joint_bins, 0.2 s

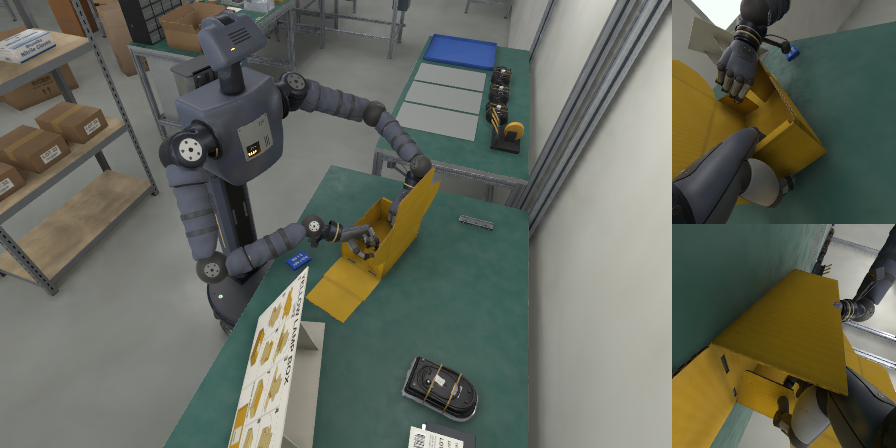R joints 35 25 -61 106 -4 -41 -27, 583 7 870, 92 -9 -37, 10 99 0, 0, tips 17 35 107, 19 50 109, 7 45 62, -10 43 56, -22 42 51. L joints 58 48 -67 81 101 -68 -68, 538 218 815, 4 4 -100, 1 100 4, 5, tips 17 -37 122, 21 -56 122, 4 -59 123, -12 -62 122, -28 -64 109. Torso joints 659. Base. Camera 909 -685 1797, -40 56 -72, 80 59 2

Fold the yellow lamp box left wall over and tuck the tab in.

128 128 128 128 128 128 128 1 128 124 130 127 132 131 128 128 128 128 128 128 128 128 128 127 127 128 126 128 129 127 0 128 128 128 128 128 128 128 128 128 128 128 128 128 128 128 128 128 128 128
